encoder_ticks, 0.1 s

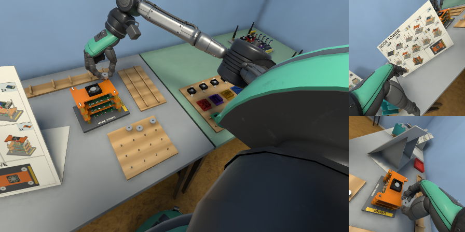R joints 64 52 -48 83 96 -74 -47, 564 -240 126, 1 2 -100, 39 92 3, 13, tips 15 31 124, 24 58 126, 6 61 125, -10 43 56, -22 42 51. L joints 59 116 -50 126 115 -48 -17, 383 372 213, 0 0 -100, -88 48 0, 96, tips 15 12 123, 21 -106 124, 4 -106 125, -13 -107 122, -28 -104 102. Torso joints 238. Base. Head -46 46. Camera 111 -58 484, 39 -50 -78, -71 -70 9
2779,2642,1502,2992,3140,1206,1510,13,15,31,124,24,58,126,6,61,125,-10,43,56,-22,42,51,2718,3366,1474,3487,3361,1502,1850,96,15,12,123,21,-106,124,4,-106,125,-13,-107,122,-28,-104,102,238,0,0,2048,1527,2572

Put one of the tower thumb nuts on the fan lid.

2774,2642,1501,2992,3138,1210,1508,0,16,41,122,23,52,123,6,56,123,-10,43,56,-22,42,51,2718,3366,1474,3487,3361,1502,1850,96,15,12,123,21,-106,124,4,-106,125,-13,-107,122,-28,-104,102,238,0,0,2048,1527,2572
